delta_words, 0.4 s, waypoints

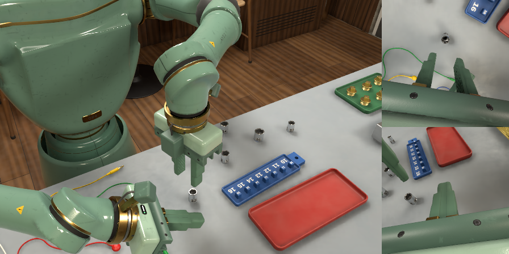R 6 517 360, 84 45 31, 34 1 -94, 0. L -7 479 433, 0 100 0, 72 0 -69, 31. Camera 575, 0 65 76, 100 0 0

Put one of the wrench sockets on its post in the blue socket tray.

R away 1 L right 9 down 64 away 15 cw 28
